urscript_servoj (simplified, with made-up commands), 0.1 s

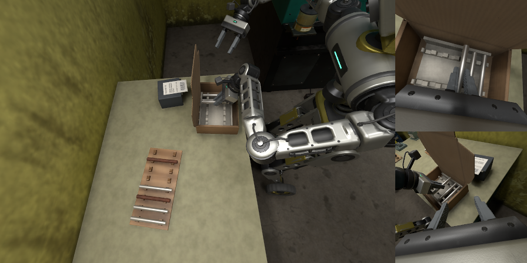R joints 76 82 -76 117 -69 43 -29, 454 -234 182, 46 64 -62, 81 -59 0, 60. L joints 68 11 -83 100 -144 93 87, 474 -28 59, 55 0 -84, 4 -100 3, 13. Torso joints 386. Base. Camera 463 485 723, 11 -47 -88, -99 -10 -7
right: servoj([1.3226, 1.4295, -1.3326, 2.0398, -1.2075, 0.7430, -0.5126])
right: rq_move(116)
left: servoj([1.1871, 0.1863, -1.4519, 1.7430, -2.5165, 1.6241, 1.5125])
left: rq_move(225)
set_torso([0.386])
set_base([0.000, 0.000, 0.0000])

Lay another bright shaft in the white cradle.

right: servoj([1.3219, 1.4302, -1.3327, 2.0399, -1.2065, 0.7422, -0.5139])
left: servoj([1.1815, 0.1895, -1.4565, 1.7415, -2.5219, 1.6164, 1.5125])
left: rq_move(255)
set_base([0.000, 0.000, 0.0001])
